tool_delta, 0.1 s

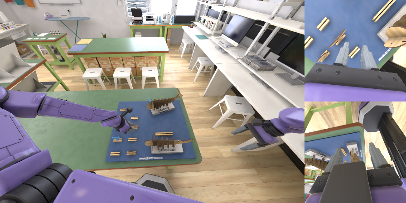R 444 518 193, -42 91 -2, 4 0 -100, 70. L -131 601 307, 35 90 24, 58 0 -82, 33. Base. Camera 761, 0 75 66, 100 0 0

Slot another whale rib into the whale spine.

R501500500 L467454506492500519500 B500500500
